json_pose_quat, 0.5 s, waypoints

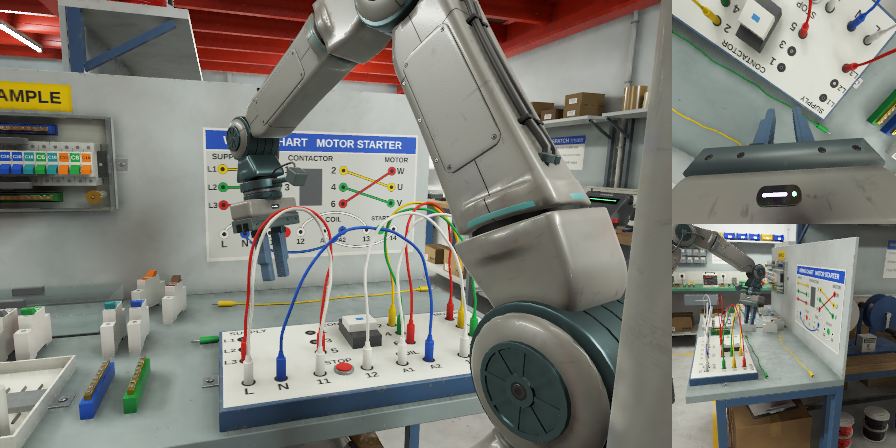R 517 80 114, -20 -10 -98, -47 88 1, 24. Base. Camera -118 289 292, 88 -45 -14, -45 -89 2
{"arm": {"position": [0.517, 0.080, 0.114], "rotation": [0.108, 0.243, -0.964, 0.025], "gripper": 0.024}, "base": [0.000, 0.000, 0.000]}

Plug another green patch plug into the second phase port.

{"arm": {"position": [0.533, 0.114, 0.096], "rotation": [0.270, -0.170, -0.946, -0.049]}}
